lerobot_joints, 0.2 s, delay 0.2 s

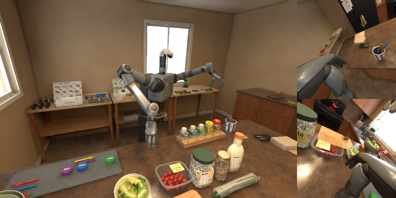R joints 63 145 -117 139 29 -44 113, 267 -582 144, 1 0 -100, 35 -94 0, 80, tips 17 -1 124, 28 95 124, 6 95 125, -13 40 67. L joints 4 86 19 124 79 -80 34, 513 382 359, 1 -1 -100, -100 0 -1, 96, tips 17 13 122, 29 -106 123, 6 -107 125, -18 -107 121. Torso joints 782. Base. Camera 626 -1273 701, -47 82 -32, 87 50 1
{"right_j1.pos": 62.8, "right_j2.pos": 145.0, "right_j3.pos": -117.4, "right_j4.pos": 139.0, "right_j5.pos": 28.6, "right_j6.pos": -44.1, "right_j7.pos": 113.3, "right_grip.pos": 83, "right_thumb_x.pos": 16.6, "right_thumb_y.pos": -1.5, "right_thumb_z.pos": 123.5, "right_index_x.pos": 28.0, "right_index_y.pos": 94.6, "right_index_z.pos": 124.5, "right_middle_x.pos": 5.6, "right_middle_y.pos": 95.3, "right_middle_z.pos": 124.7, "right_ring_x.pos": -13.1, "right_ring_y.pos": 40.4, "right_ring_z.pos": 66.7, "left_j1.pos": 4.0, "left_j2.pos": 86.0, "left_j3.pos": 18.6, "left_j4.pos": 123.5, "left_j5.pos": 78.6, "left_j6.pos": -79.6, "left_j7.pos": 33.9, "left_grip.pos": 100, "left_thumb_x.pos": 16.9, "left_thumb_y.pos": 12.7, "left_thumb_z.pos": 122.0, "left_index_x.pos": 29.1, "left_index_y.pos": -106.0, "left_index_z.pos": 123.5, "left_middle_x.pos": 5.6, "left_middle_y.pos": -106.9, "left_middle_z.pos": 124.6, "left_ring_x.pos": -18.0, "left_ring_y.pos": -107.0, "left_ring_z.pos": 121.0, "t1.pos": 781.5, "forward.pos": 0.0, "left.pos": 0.0, "turn_left.pos": 0.0}

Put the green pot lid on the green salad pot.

{"right_j1.pos": 39.4, "right_j2.pos": 145.8, "right_j3.pos": -112.5, "right_j4.pos": 132.4, "right_j5.pos": 25.1, "right_j6.pos": -32.9, "right_j7.pos": 136.7, "right_grip.pos": 83, "right_thumb_x.pos": 16.8, "right_thumb_y.pos": -1.4, "right_thumb_z.pos": 123.5, "right_index_x.pos": 27.8, "right_index_y.pos": 94.4, "right_index_z.pos": 125.2, "right_middle_x.pos": 5.6, "right_middle_y.pos": 95.4, "right_middle_z.pos": 124.7, "right_ring_x.pos": -13.3, "right_ring_y.pos": 40.4, "right_ring_z.pos": 66.2, "left_j1.pos": 3.7, "left_j2.pos": 85.9, "left_j3.pos": 18.8, "left_j4.pos": 123.8, "left_j5.pos": 78.4, "left_j6.pos": -79.6, "left_j7.pos": 34.0, "left_grip.pos": 100, "left_thumb_x.pos": 16.9, "left_thumb_y.pos": 12.7, "left_thumb_z.pos": 122.0, "left_index_x.pos": 29.1, "left_index_y.pos": -106.0, "left_index_z.pos": 123.5, "left_middle_x.pos": 5.6, "left_middle_y.pos": -106.9, "left_middle_z.pos": 124.6, "left_ring_x.pos": -18.0, "left_ring_y.pos": -107.0, "left_ring_z.pos": 121.0, "t1.pos": 782.4, "forward.pos": 0.1, "left.pos": 0.0, "turn_left.pos": 0.0}
